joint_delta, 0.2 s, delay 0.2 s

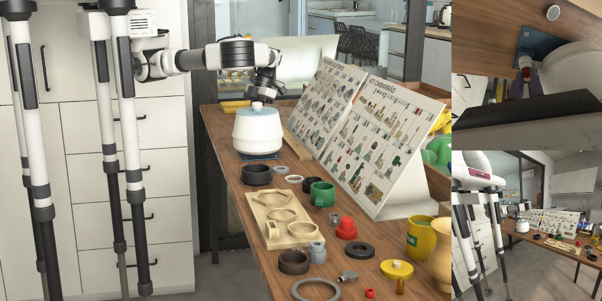R joints 71 99 -96 123 -71 98 -141, 556 -87 80, -38 -8 -92, 21 -98 0, 14. Torso joints 610. Base. Camera -273 -1662 527, 40 87 -29, 90 -43 -3

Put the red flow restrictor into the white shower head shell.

R498496493499494497500515 B500500500
